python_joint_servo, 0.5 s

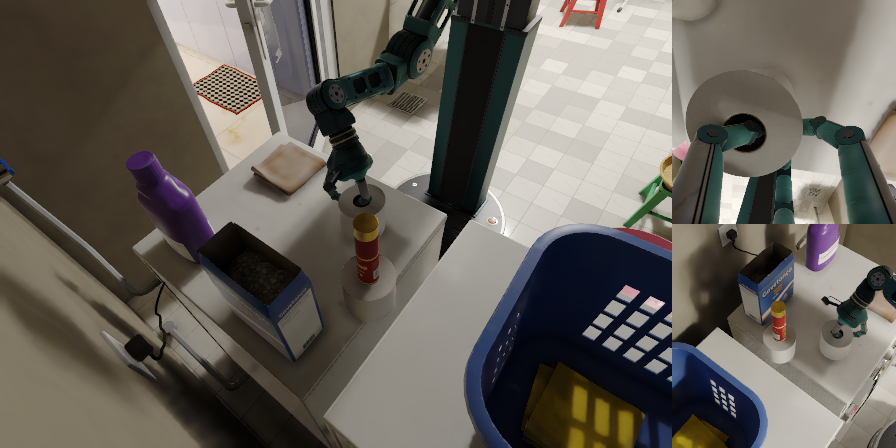R joints 6 38 65 39 -92 108, 602 14 83, 0 0 -100, -31 -95 0, 35, tips 0 -28 151, 22 13 151, -21 12 151. Torso joints 749. Camera 1070 430 782, -43 -44 -79, -63 77 -9
arm.servo_j([0.104, 0.668, 1.136, 0.676, -1.614, 1.881])
arm.gripper.move(0.035)
arm.move_thumb(0.000, -0.028, 0.151)
arm.move_index(0.022, 0.013, 0.151)
arm.move_middle(-0.021, 0.012, 0.151)
torso.move(0.749)

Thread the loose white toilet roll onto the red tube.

arm.servo_j([0.104, 0.667, 1.122, 0.678, -1.602, 1.871])
arm.gripper.move(0.020)
arm.move_thumb(0.000, -0.023, 0.150)
arm.move_index(0.020, 0.009, 0.150)
arm.move_middle(-0.019, 0.009, 0.150)
